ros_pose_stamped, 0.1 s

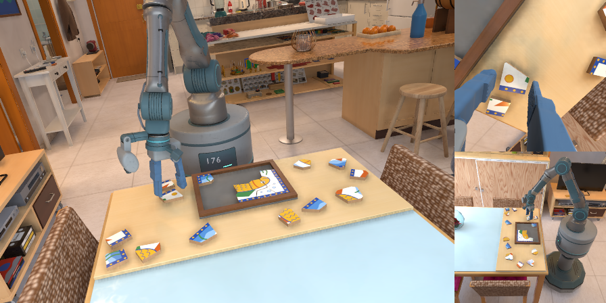R 462 -211 797, 8 -16 -98, 42 -89 18, 60. Base. Camera 1309 -118 1295, -89 12 -43, 19 98 -11
pose: {position: {x: 0.4623, y: -0.2105, z: 0.7974}, orientation: {x: 0.971, y: 0.220, z: 0.021, w: 0.088}}
gripper: {position: 0.0604}
base: {forward: 0.0000, left: 0.0000, turn_left: 0.000}

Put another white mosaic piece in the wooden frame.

pose: {position: {x: 0.4618, y: -0.2108, z: 0.7856}, orientation: {x: 0.971, y: 0.219, z: 0.021, w: 0.088}}
